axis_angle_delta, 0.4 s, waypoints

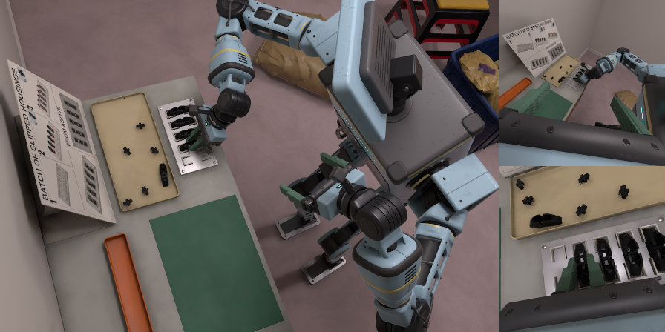R 476 -287 29, 54 -9 -84, -17 -99 -1, 20. L 413 79 458, 15 -83 -54, -98 -19 2, 110. Base. Camera 891 389 1515, -32 -32 -89, -86 49 13

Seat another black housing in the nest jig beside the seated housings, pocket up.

right position: 0.0 0.0 1.5; rotation: -0.01 0.20 0.98 0.5; gripper: 3.2
left position: 0.1 0.0 0.0
base: 0.0 0.0 0.0
